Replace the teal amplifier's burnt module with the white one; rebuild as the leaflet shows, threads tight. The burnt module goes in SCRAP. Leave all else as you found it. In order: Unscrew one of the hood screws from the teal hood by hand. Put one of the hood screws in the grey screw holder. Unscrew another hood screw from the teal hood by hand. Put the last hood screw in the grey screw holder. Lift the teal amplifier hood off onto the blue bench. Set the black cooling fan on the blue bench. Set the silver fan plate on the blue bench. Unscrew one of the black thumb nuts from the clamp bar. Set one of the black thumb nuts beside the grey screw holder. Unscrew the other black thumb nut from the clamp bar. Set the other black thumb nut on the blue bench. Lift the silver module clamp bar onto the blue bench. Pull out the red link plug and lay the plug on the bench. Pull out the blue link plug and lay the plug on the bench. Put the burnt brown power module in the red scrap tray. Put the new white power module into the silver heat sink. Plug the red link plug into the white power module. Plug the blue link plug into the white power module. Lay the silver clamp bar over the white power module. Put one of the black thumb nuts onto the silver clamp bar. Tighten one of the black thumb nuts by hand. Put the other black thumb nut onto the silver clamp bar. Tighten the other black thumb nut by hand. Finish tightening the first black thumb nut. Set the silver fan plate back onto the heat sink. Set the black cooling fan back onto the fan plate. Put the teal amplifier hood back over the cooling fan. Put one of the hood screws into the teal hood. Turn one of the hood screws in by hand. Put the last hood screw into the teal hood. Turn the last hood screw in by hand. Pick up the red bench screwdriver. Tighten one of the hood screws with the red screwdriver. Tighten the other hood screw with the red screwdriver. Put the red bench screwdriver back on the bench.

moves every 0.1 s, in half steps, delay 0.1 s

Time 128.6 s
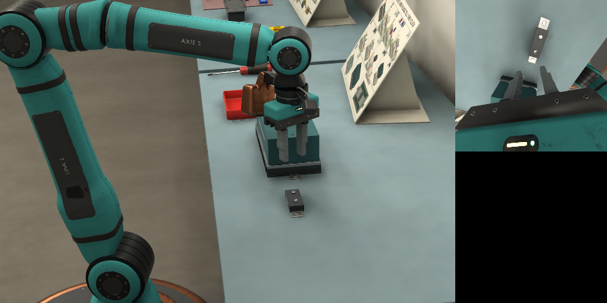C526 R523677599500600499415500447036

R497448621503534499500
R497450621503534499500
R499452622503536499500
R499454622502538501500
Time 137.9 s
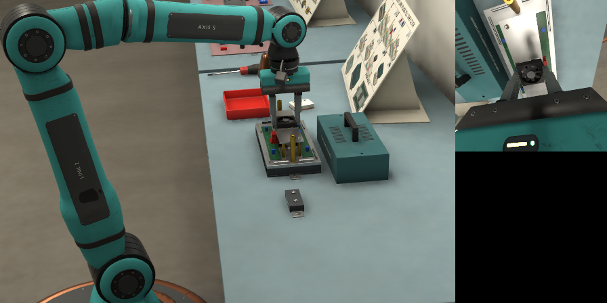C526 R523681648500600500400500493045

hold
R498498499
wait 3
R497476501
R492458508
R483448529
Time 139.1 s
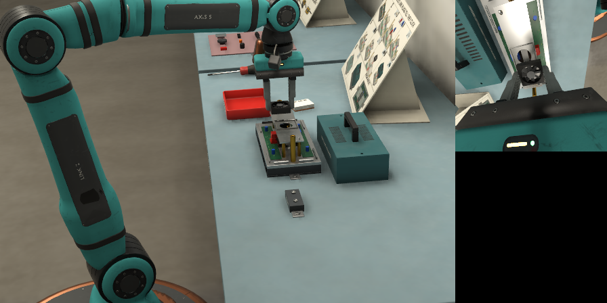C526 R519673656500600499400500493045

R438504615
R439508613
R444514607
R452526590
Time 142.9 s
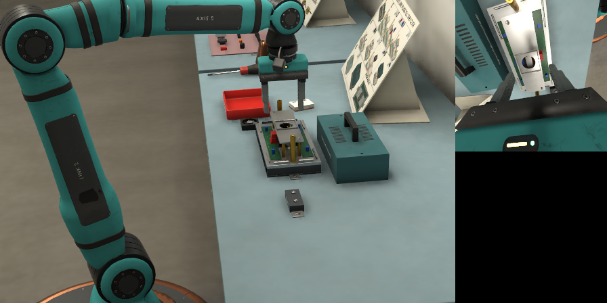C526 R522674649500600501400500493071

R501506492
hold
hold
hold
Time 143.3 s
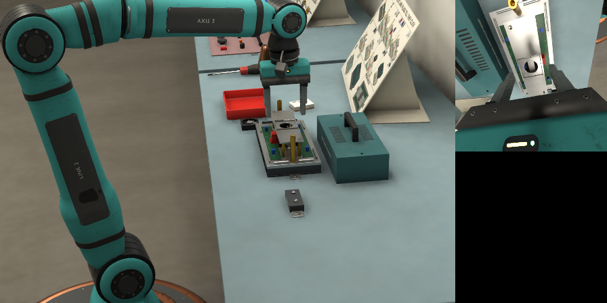C526 R523675648500600500400500493071

R497514501
R497530501
R498538499
R498534499
R498522499
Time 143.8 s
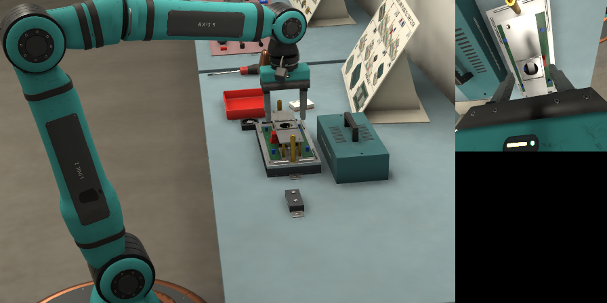C526 R523679648500600500400500493071

R498514499
hold
hold
hold
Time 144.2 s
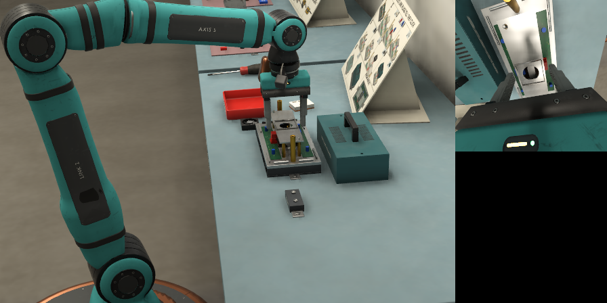C526 R523683648500600500400500493071

R498498499500500500460
R500498500500500500460
R500498500500500500460
R498498499501500498490
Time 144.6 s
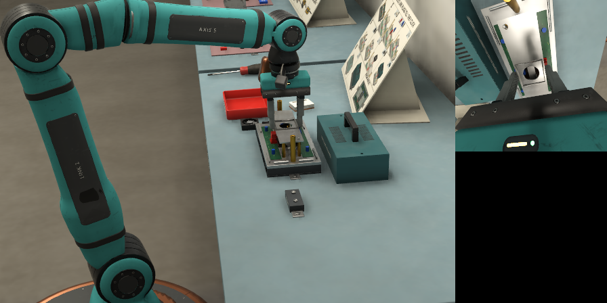C526 R523683648500600500400500493055

R498498499501500498490
R498498499500500500490
hold
hold
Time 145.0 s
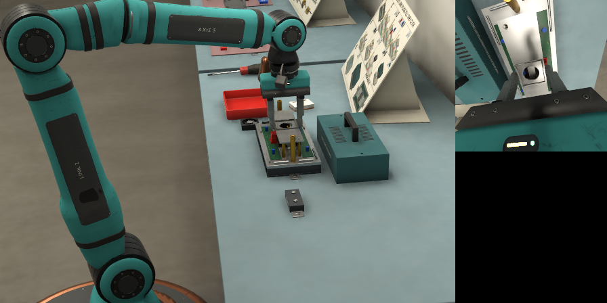C526 R523683648500600500400500493055

hold
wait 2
R498474499
R496450500
R487432499
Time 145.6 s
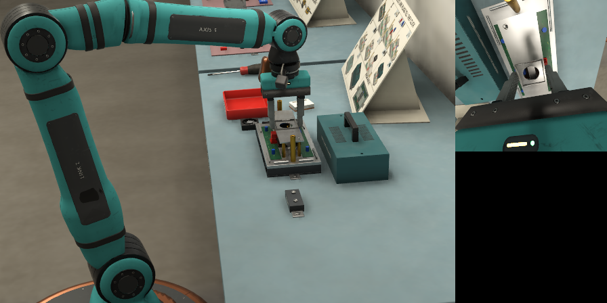C526 R523682648500600500400500493055

R472434499
R444470499
R415508500
R391546500
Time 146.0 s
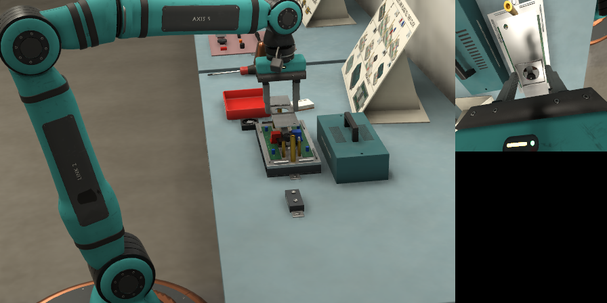C526 R519672648500600500400500493055

R384560499
R391568500
R404570499
R429574497502500501500
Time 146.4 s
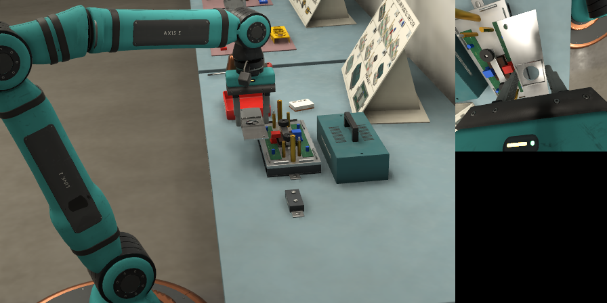C526 R501682648500600499400500493055

R452576499
R477568498
R491554500
R498534499
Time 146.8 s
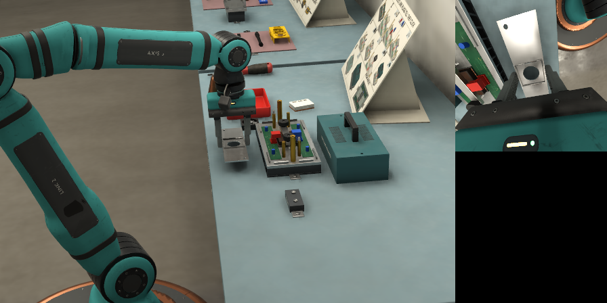C526 R491695648500600500400500493055

R500520500
hold
R498502499500500500516
R498498499
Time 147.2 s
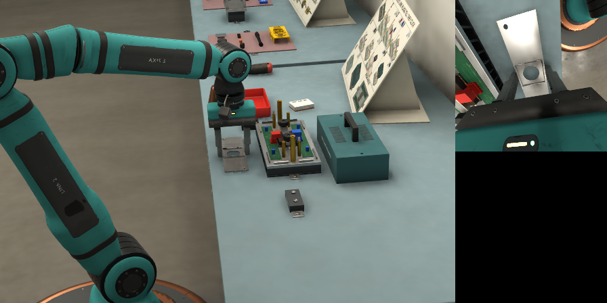C526 R491700648500600500400500493055

hold
hold
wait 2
R498474499
R500450500
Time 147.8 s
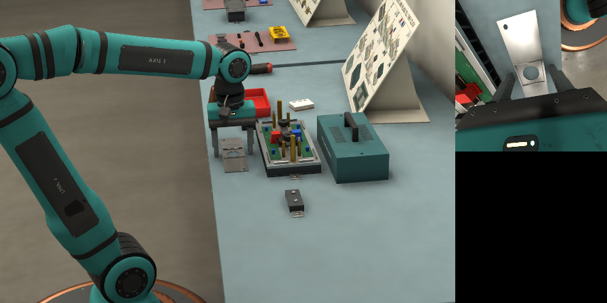C526 R491700648500600500400500493071

R505426498
R513422495500504500463
R521436492500528500500
R526456490500558500500
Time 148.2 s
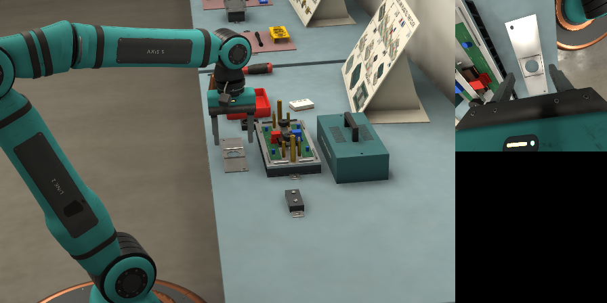C526 R492690648500600500400500494060

R528474491500594500500
R526482492500616500500
R523484493498630499500
R524484491498634499500
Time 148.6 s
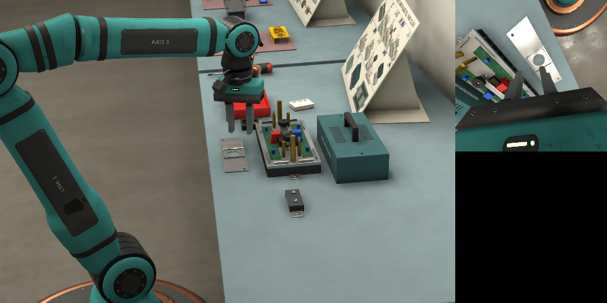C526 R496684646500600500408499539034

R526486490498636499500
R528486491501636498500
R531486490501636498500
R532484488501636498500
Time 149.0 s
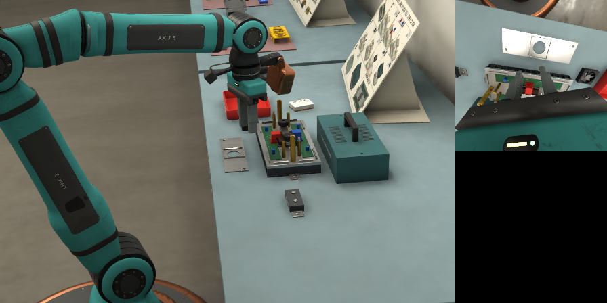C526 R501682645500600500464500593034

R533484489500636500500
R533484489498636499500
R533486489498636499500
R533486489498634499500
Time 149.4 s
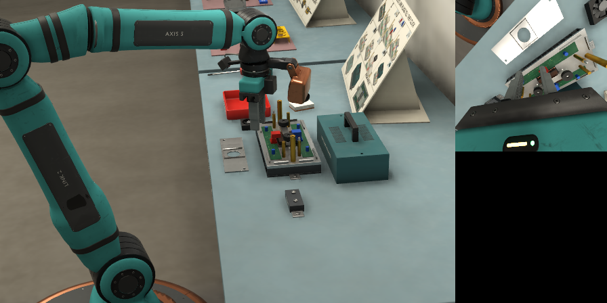C526 R507679643500600501544499590034

R532486488500634500500
R532488488500634500500
R529490489500636500500
R528492491500636500500
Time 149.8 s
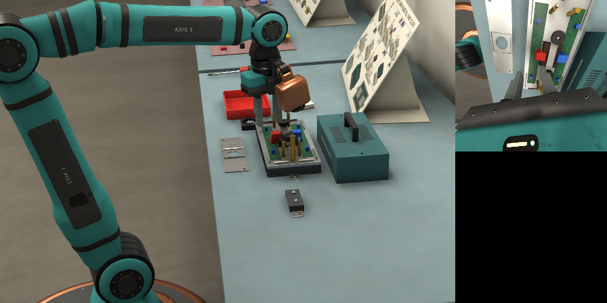C526 R513677641500600500595500530034

R526492492500636500500
R523494493500634500500
R521494492500630500500
R521496492500618500500
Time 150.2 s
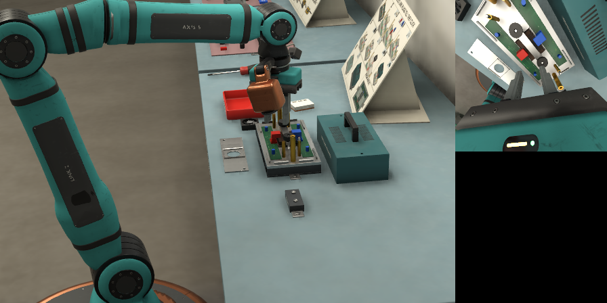C526 R518676639500600500587500451034

R524504491500580500500
R524512491500540500500
R520514494
R513510495
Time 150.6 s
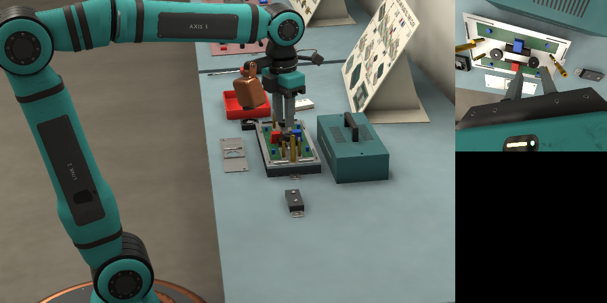C526 R522677638500600500549500413034

hold
hold
hold
R498514499
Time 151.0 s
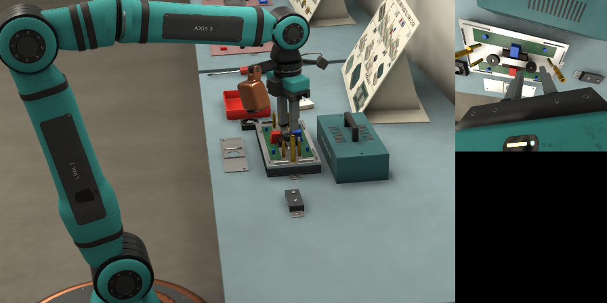C526 R524678637500600500549500413034

R498530499
R498538499
R496534498
R496522500
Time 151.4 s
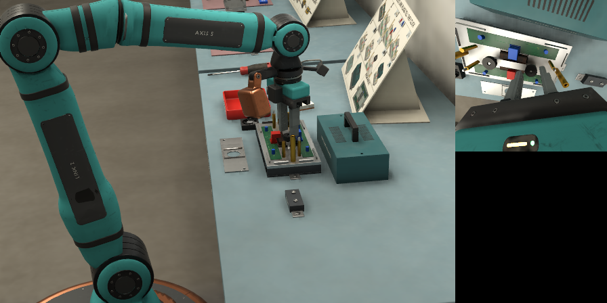C526 R524683637500600500549500413034

R498514499
hold
R498502499
hold
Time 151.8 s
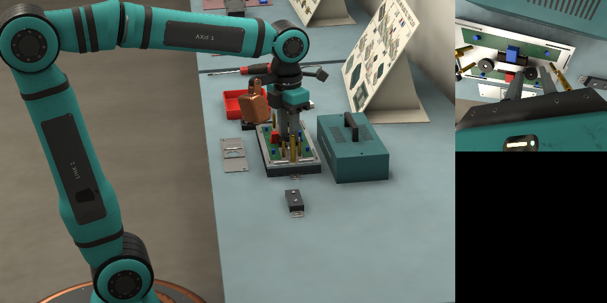C526 R524686637500600500549500413034

R497498501500500500466
hold
hold
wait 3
R498498499500454500500
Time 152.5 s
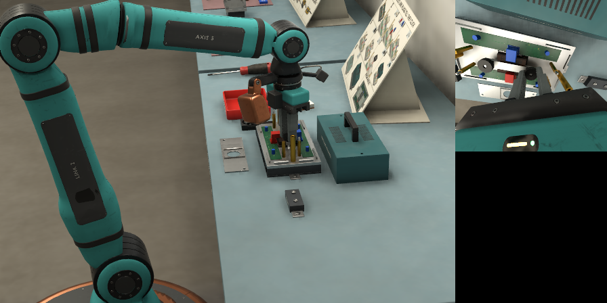C526 R524686637500600500549500413022

R498498499500408500500
R498498499500370500500
R498498499500362500500
R498498499500362500500
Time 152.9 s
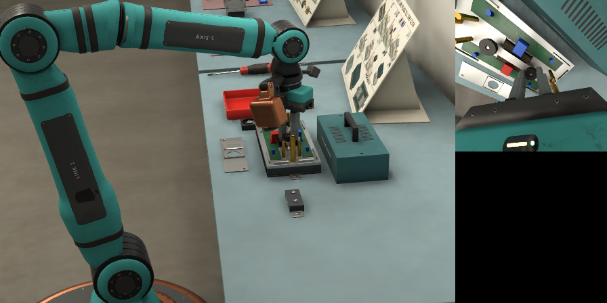C526 R524686637500600500586500449022

R498498499500362500500
R500498500500362500500
R500496500500362500500
R499498502500364500500
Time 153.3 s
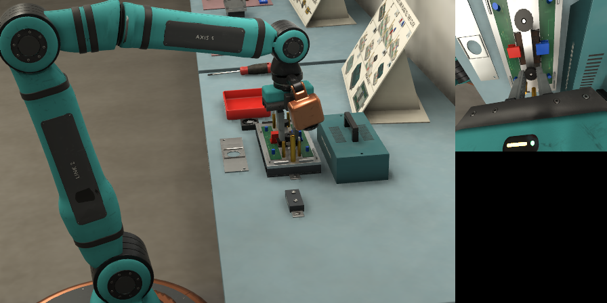C526 R524686637500600500596500529022

R499498502500364500500
R497498501500362500500
R497498501500362500500
R497498501500362500500
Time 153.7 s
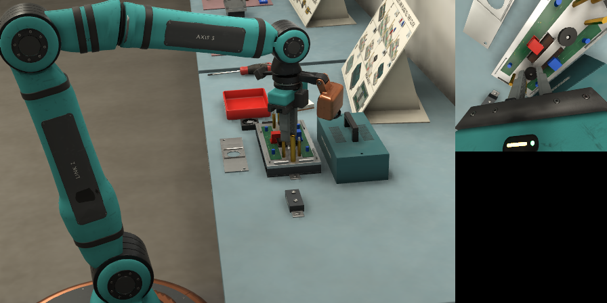C526 R524686637500600500544500590022

R497496501500362500500
R497498501500362500500
R497498501500362500500
R497498501500364500500
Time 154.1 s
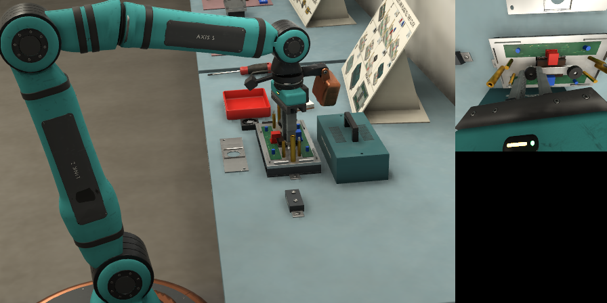C526 R524686637500600500464500593022

R497498501500364500500
R497498501500362500500
R497496501500362500500
R497498501500362500500
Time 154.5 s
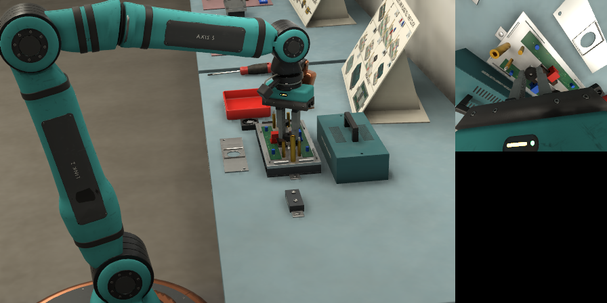C526 R524686637500600500407500537022

R497498501500362500500
R498498499500362500500
R498498499500362500500
R498498499500364500500
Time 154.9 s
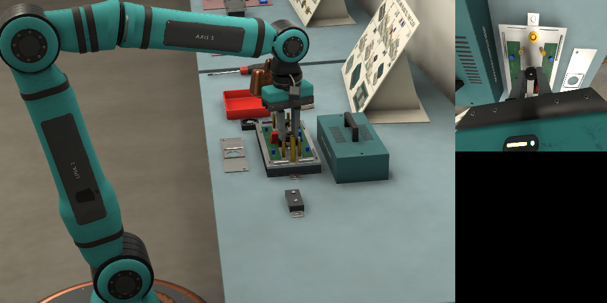C526 R524686637500600500410500457022

R498496499500362500500
R498498499500362500500
R498498499499370502500
R498498499500408500500
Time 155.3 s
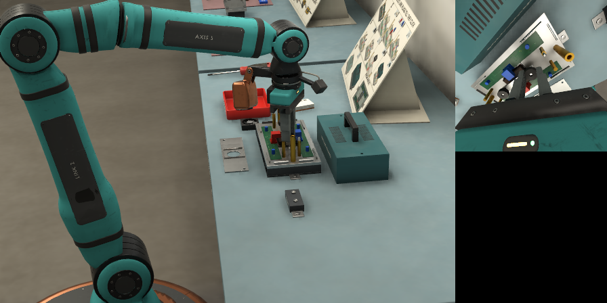C526 R524686637501600500471500404022

hold
hold
hold
R498498499500500500500
R498498499500500500512
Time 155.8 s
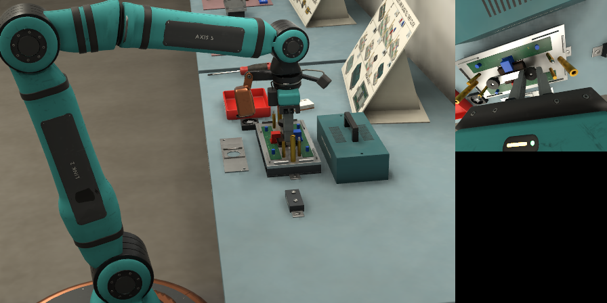C526 R524686637500600500500500400022

hold
hold
hold
R497498501500508500500
R497498501500546500500
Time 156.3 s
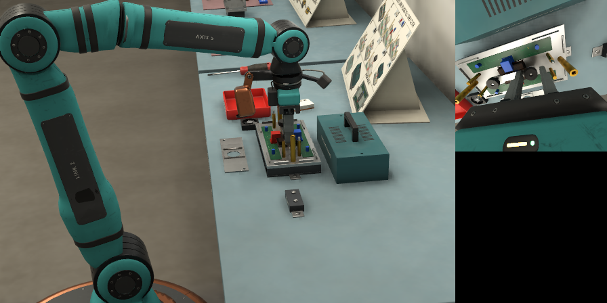C526 R524686637500600500500500400034

R498498499500590500500
R498498499500624500500
R498498499500636500500
R498498499500638500500
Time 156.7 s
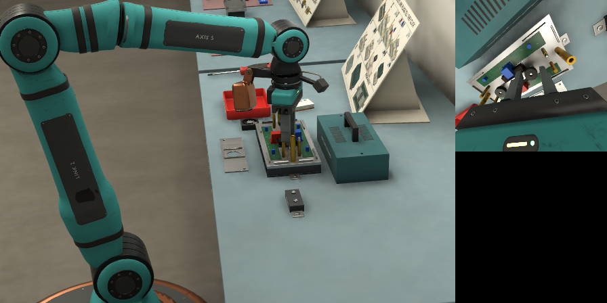C526 R524686637500600500460500408034

R498498499500638500500
R498498499501638498500
R498498499501638498500
R498498499501638498500
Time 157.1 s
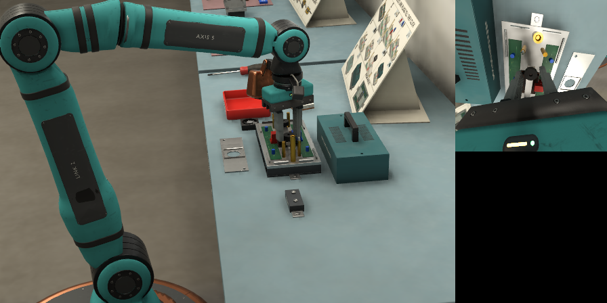C526 R524686637500600500405500468034

R498498499500636500500
R498498499500636500500
R498498499500636500500
R498498499501638498500
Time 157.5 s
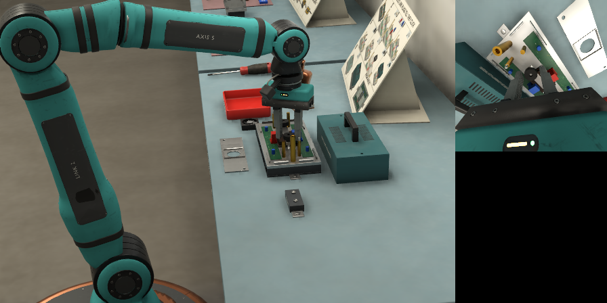C526 R524686637500600500412500547034

R498498499501638498500
R498498499501638498500
R498498499500638500500
R498498499500638500500
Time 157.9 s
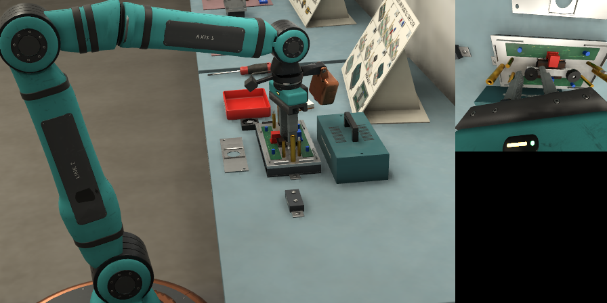C526 R524686637500600500475500597034

R498498499500638500500
R498496499498638499500
R497496501498638499500
R499498502500636500500
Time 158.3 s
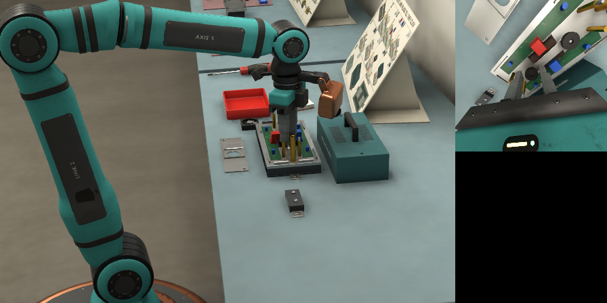C526 R524686637500600501555500584034

R499498502500636500500
R498498499500638500500
R498498499500630500500
R498498499500592500500
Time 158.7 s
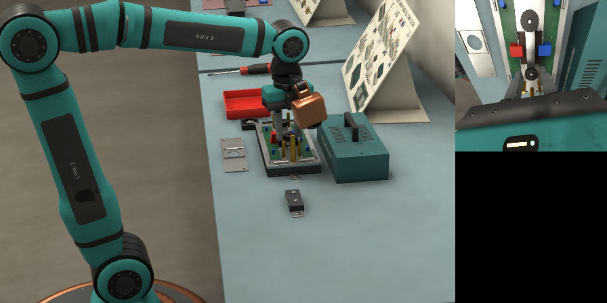C526 R524686637500600500599500517034

hold
hold
R498498499500502500500
hold
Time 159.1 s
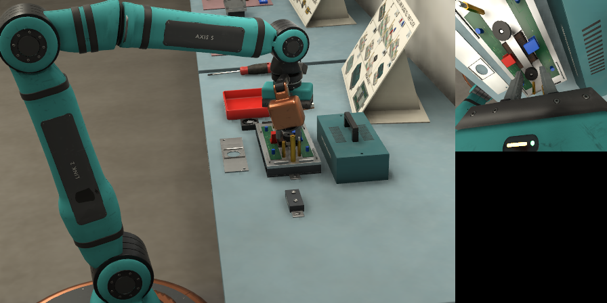C526 R524686637500600500597500476034

R498498499500500500466
hold
hold
hold
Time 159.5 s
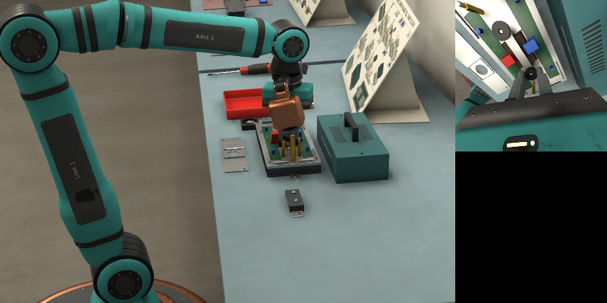C526 R524686637500600500597500476023

R498498499500476500500
R498498499500432500500
R498498499500390500500
R498498499500368500500
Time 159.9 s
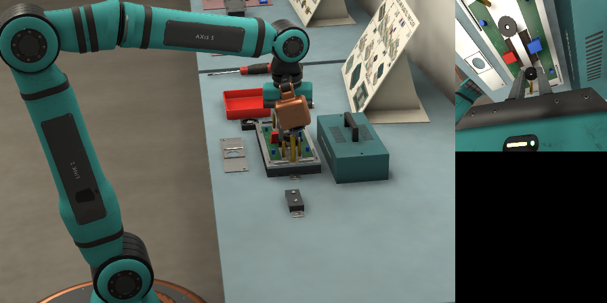C526 R524686637500600500600500498023

R498498499500362500500
R498498499500362500500
R498498499500362500500
R498498499500364500500
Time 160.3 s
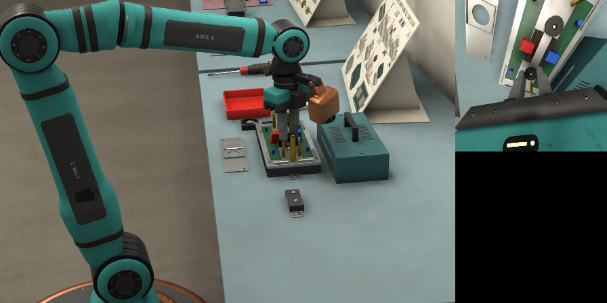C526 R524686637500600500570500572023

R498498499500362500500
R498498499500362500500
R498498499500362500500
R498498499500362500500
